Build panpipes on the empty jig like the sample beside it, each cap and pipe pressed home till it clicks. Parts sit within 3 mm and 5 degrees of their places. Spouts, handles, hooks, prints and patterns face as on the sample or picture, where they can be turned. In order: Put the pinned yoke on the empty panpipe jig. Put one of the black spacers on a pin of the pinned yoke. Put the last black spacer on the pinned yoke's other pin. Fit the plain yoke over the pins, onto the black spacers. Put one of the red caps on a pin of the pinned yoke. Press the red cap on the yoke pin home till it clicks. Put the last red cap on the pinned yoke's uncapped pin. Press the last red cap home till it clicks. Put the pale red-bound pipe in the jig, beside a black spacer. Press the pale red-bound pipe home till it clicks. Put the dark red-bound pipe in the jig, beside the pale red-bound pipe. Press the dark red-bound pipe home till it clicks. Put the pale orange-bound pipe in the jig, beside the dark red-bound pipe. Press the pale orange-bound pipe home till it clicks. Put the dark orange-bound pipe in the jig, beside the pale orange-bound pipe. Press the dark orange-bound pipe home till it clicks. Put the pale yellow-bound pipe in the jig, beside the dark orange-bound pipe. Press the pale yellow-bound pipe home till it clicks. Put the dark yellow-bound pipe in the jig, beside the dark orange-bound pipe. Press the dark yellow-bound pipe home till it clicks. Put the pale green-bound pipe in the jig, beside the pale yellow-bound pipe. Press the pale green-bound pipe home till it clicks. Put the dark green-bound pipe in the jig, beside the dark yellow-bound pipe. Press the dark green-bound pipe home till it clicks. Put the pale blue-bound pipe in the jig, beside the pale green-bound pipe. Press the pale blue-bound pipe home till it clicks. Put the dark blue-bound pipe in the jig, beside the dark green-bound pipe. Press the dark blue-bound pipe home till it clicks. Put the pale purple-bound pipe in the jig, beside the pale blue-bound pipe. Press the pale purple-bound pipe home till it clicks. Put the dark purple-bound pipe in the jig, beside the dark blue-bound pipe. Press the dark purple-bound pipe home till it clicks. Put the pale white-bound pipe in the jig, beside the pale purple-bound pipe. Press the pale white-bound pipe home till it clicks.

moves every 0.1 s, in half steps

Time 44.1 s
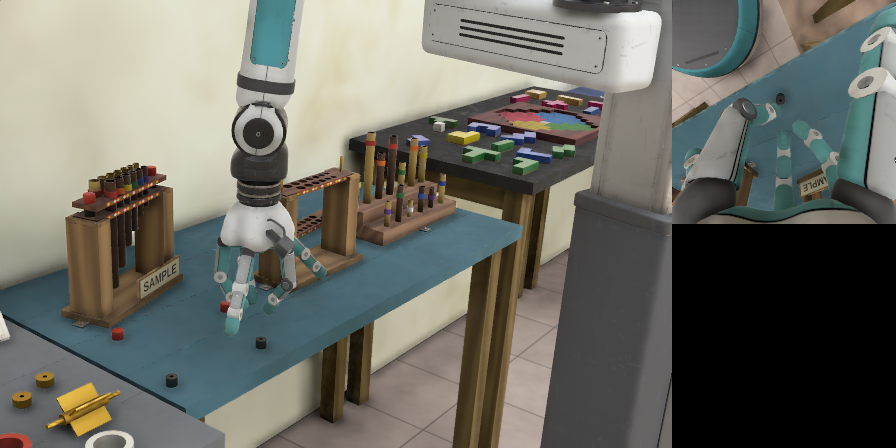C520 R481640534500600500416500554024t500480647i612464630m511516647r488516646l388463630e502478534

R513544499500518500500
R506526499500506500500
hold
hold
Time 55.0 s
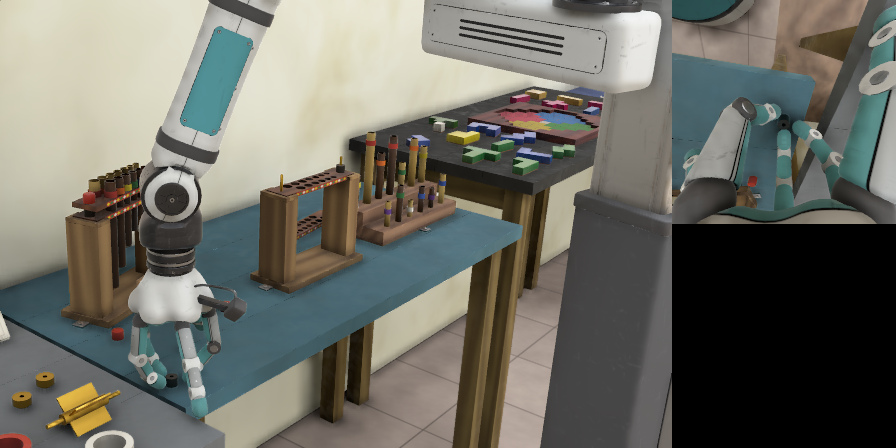C520 R456653504500600500401500487022t500480646i612464629m511515647r489516646l387463629e501498515

R502504500m497496500
Rt500505500m497495500r503496500
Rt500505500m497495500r503496500
Rt500505500m497496500r503496500
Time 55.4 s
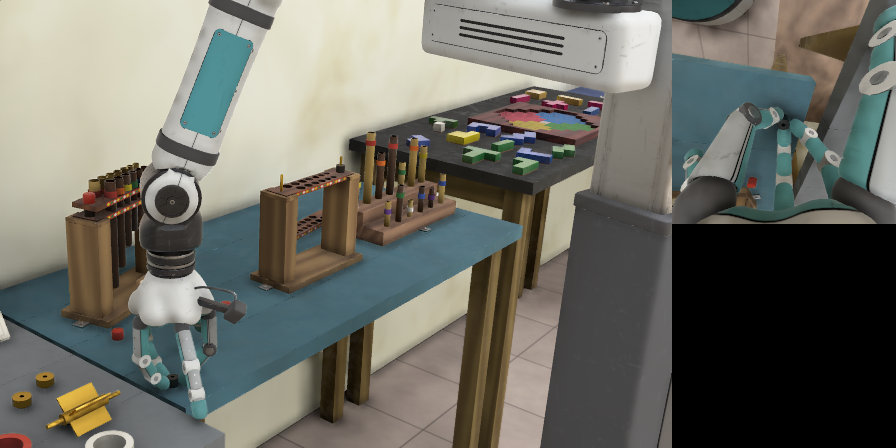C520 R456653504500600500401500487012t500486647i612464629m508511648r492512647l387463629e501499515

Rt500502499m498498499r501498499
Rt500505496i498501502m496495496r503495496l503501503
Rt500509494i496501504m494492494r505492494l506502505
Rt500511493i494502505m494492494r506492494
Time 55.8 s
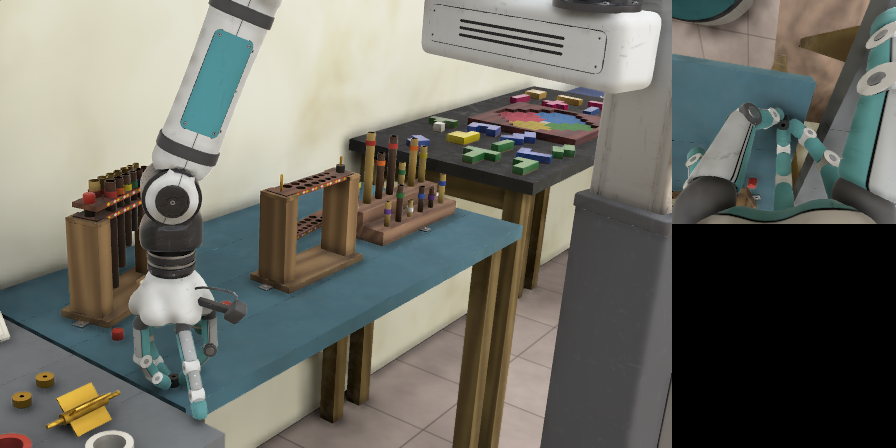C520 R456653504500600500401500487010t500486646i610464631m507510647r492510646l391465632e501499515

Rt500510494i494502505r506494495l506502505
R502486502i494502505m495493495l506502505
R503466505i494502505l506502505
R508446520502506500500i494502504l506502504
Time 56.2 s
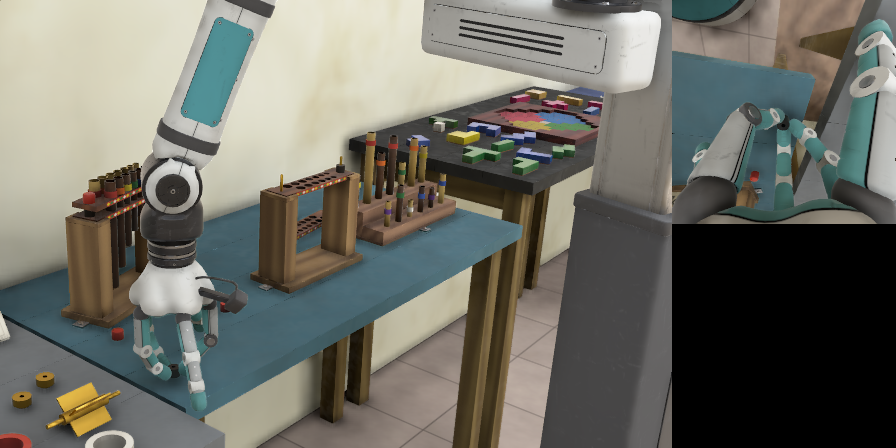C520 R456648505500600500401500487010t500487646i604466637m507510647r492511646l397467638e501496516

R518432547500514500500i494502504l506502504
R527428570500518500500i494502504l506502504
R531430583500522500500i493502504l507502504
R532434585500522500500i493502504
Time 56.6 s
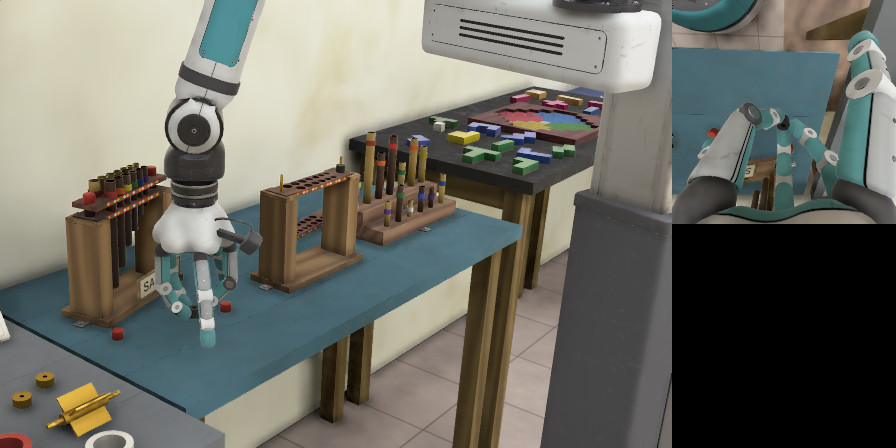C520 R462633521499600500400499502010t500487646i596469641m507510647r492511646l405469642e502479524

R532436585500522498500i493502504
R532436585500522498500i494502503l503501502
R532434585502522500500
R532434585502522500500
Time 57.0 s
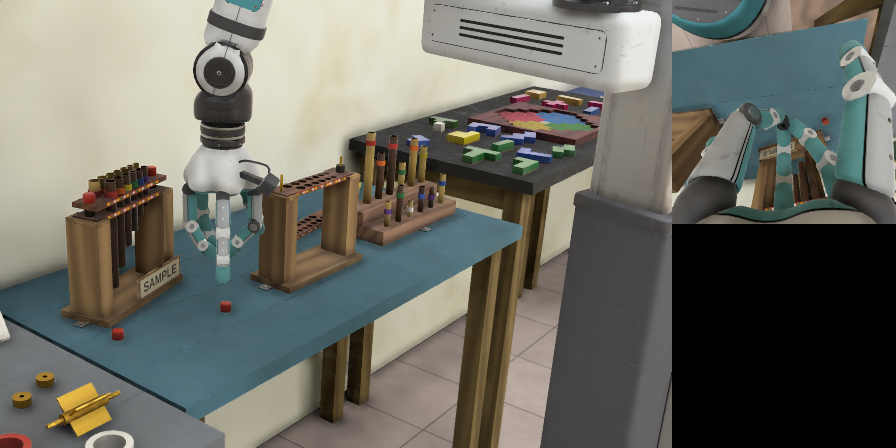C520 R468621538499600500401499517010t500487646i590471644m507510647r492511646l408470644e507464537

R532436585500524498500
R532436585500524498500l500500499
R532436585500522500500
R534434586500522500500
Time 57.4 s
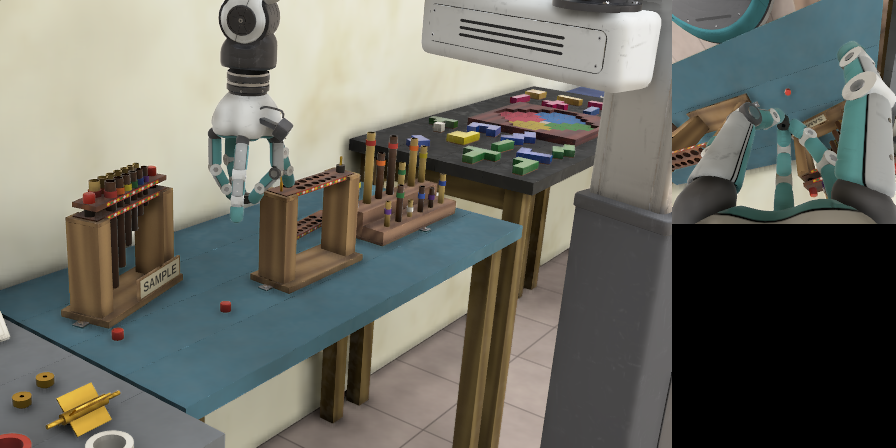C520 R475605559499600499407500536010t500487646i589471645m507510647r492511646l409470644e515451550

R534434586502522498500t500509495m494493494l502501501
R532438585502522498500
R534444588500524498500
R534472588500524500500
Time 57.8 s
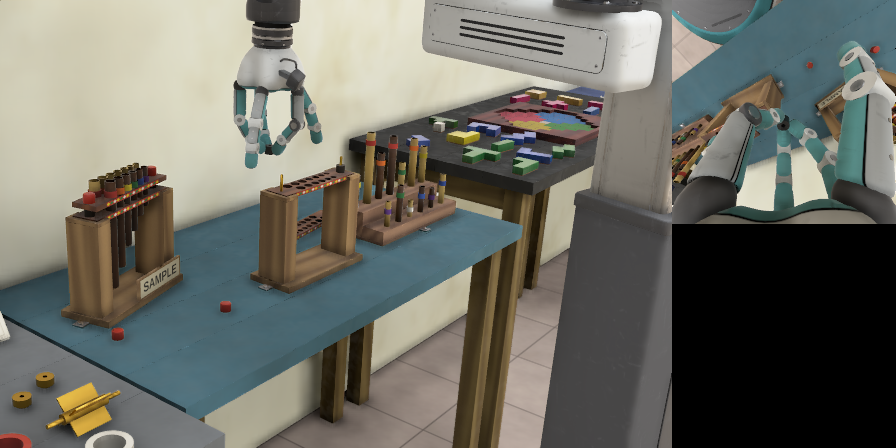C520 R482592579500600500415500552010t500487646i589471645m507510646r492511646l411471645e526441559

R532516585500522500500
R524546565500516498500
R512550536502510500500
R506536512
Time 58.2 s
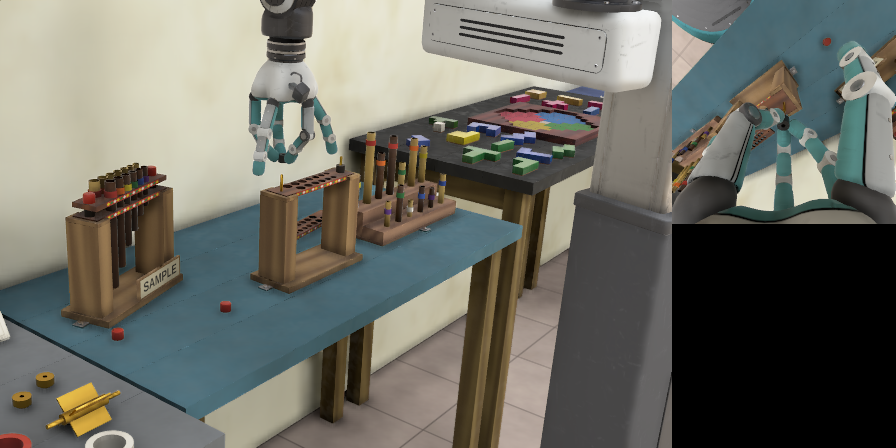C520 R486602590500600500421500561010t500487646i589471645m507510646r492511646l411471645e526446569

hold
R502500498
R502498498
hold
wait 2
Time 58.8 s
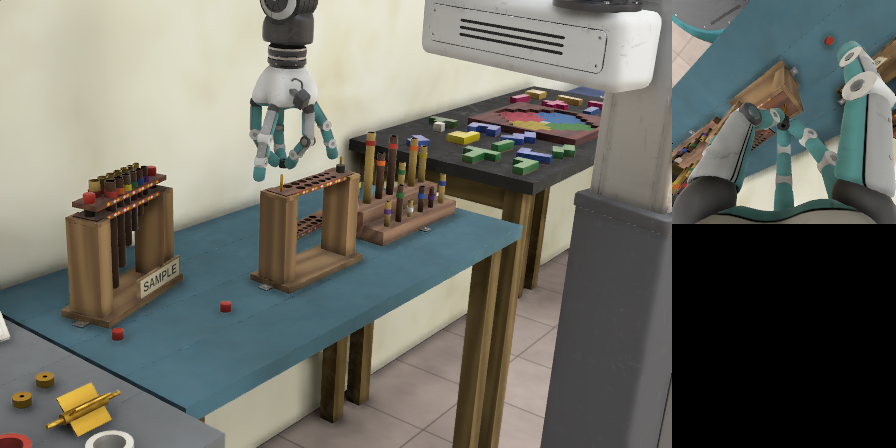C520 R486603590500600500421500561010t500487646i589471645m507510646r492511646l411471645e525448570

R502502500
R500508500
R500510500
R500508498
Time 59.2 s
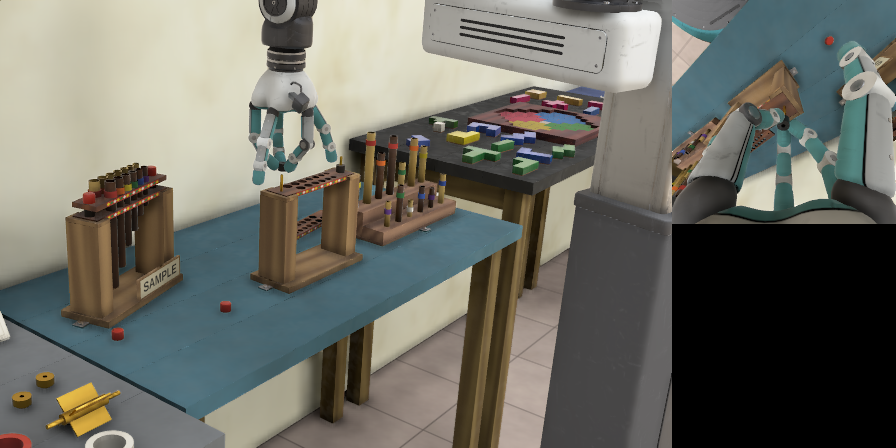C520 R485604590500600500421500561010t500487646i589471645m507510646r492511646l411471645e524449570

R500508498
R502510500
R502510500m494493496r507494495
R502506500
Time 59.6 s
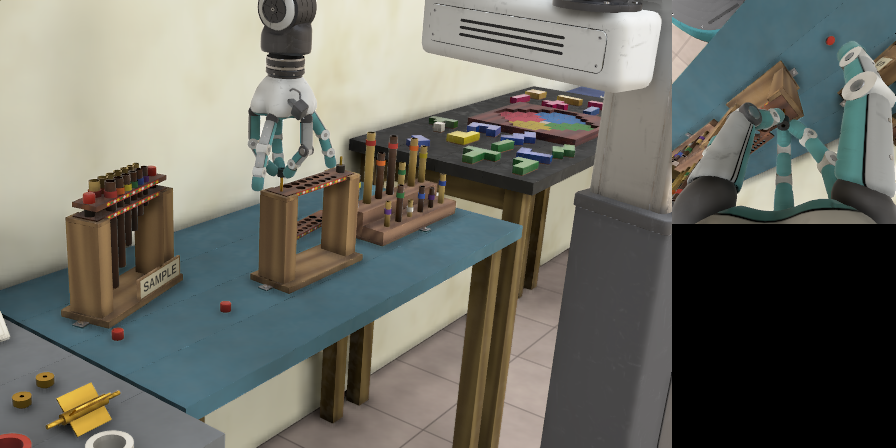C520 R485607590500600500421500561010t500487646i589471645m507510646r492511646l411471645e523451571

R502502498
hold
R504498499
hold
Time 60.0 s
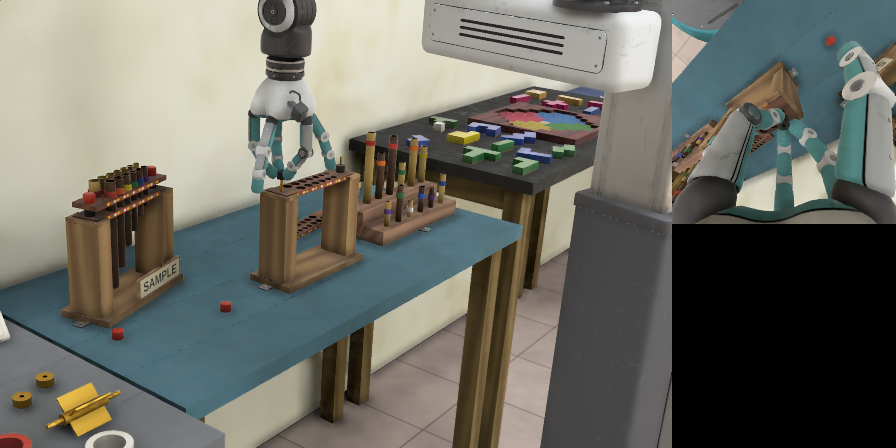C520 R485607590500600500421500561010t500487646i589471645m508510647r493511646l411471645e522451571

hold
R502506500
R502516500
R502520500
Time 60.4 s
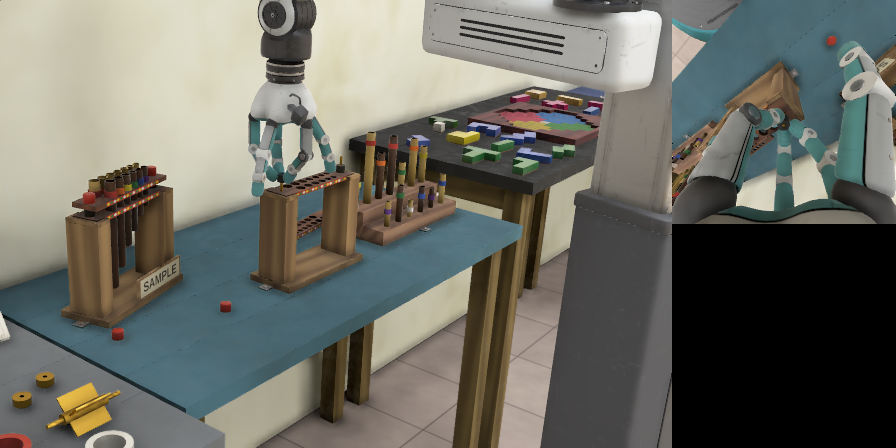C520 R485609590500600500421500561010t500487646i589471645m508510647r493511646l411471645e522453571

R502518500t500507496m495494496r504495496
R502510498t500502499m498498499r501498499
R502504498t500499500m500501500r500501500
hold
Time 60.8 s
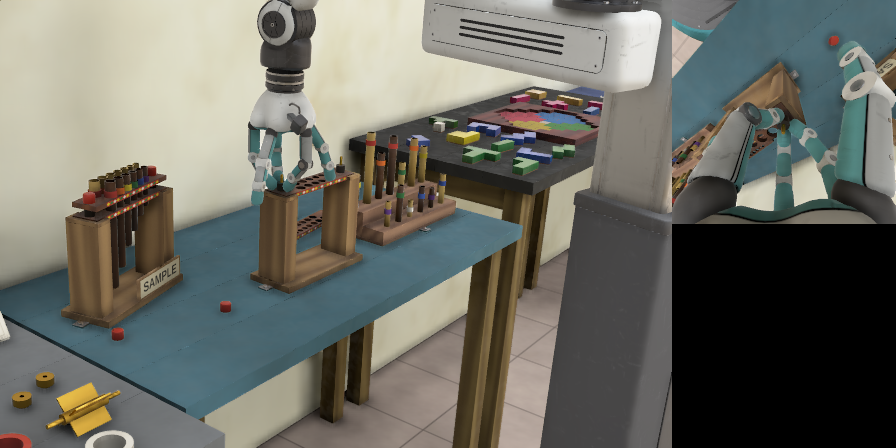C520 R485612590500600500421500561012t500486646i589471645m508511647r492512646l411471645e520455572

Rt500499500m501501500r500501500
Rt500499500
Rt500497500m502502500r498502500
Rr498502499
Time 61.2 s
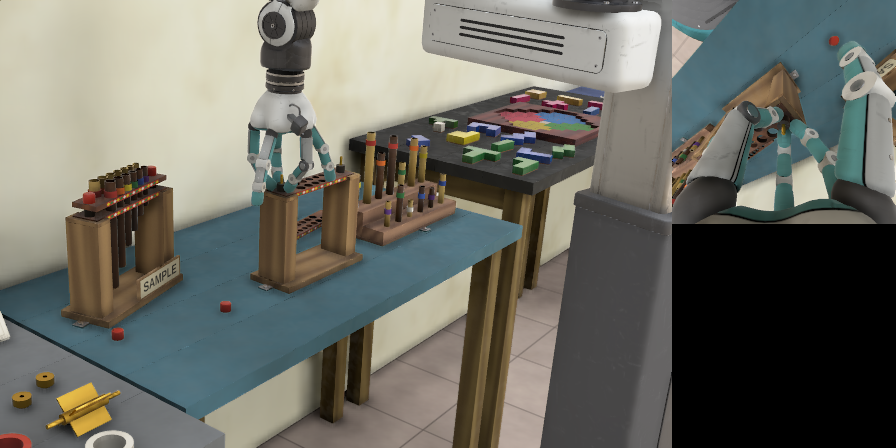C520 R485612590500600500421500561015t500484646i589471645m509512647r491513646l411471645e520455572

Rt500499500
R502494500t500499500i510497494m502502500r499501500l489496494
R502482500i516495491l487496492
R502470500l487496492
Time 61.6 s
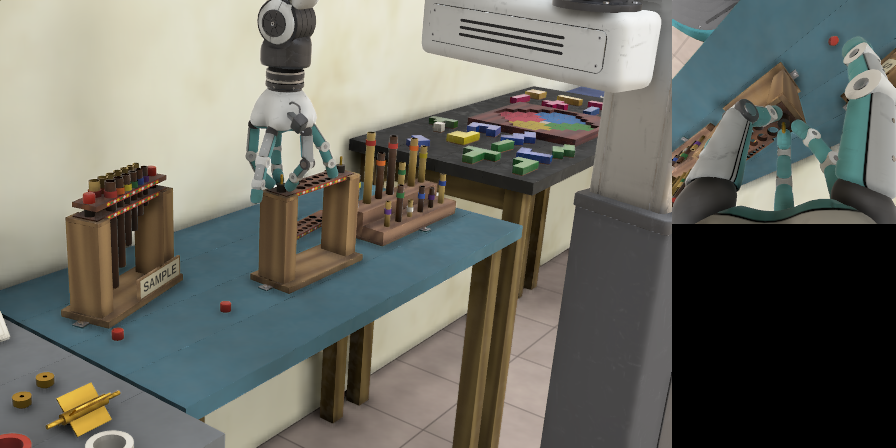C520 R485611590500600500421500561020t500482646i597469641m511514647r490515646l404469642e521454572

R502464500t500499501i512496492m500501500l488496491
R504468499i509497493l488496491
R504480499i507498494l492497493
R502492500l494498495
